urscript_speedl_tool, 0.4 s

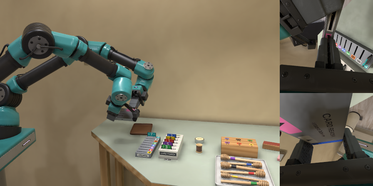R -129 344 1237, -27 69 67, -34 58 -74, 61. L -39 323 1246, -32 57 -76, 27 82 50, 2. Camera 1298, 0 20 98, 100 2 0

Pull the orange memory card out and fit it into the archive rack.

speedl(in_tool([0.000, 0.000, 0.000, 0.00, 0.00, 0.00]), a=5) # right
rq_move(115) # right
speedl(in_tool([0.000, 0.000, 0.000, 0.00, 0.01, -0.01]), a=5) # left
rq_move(255) # left
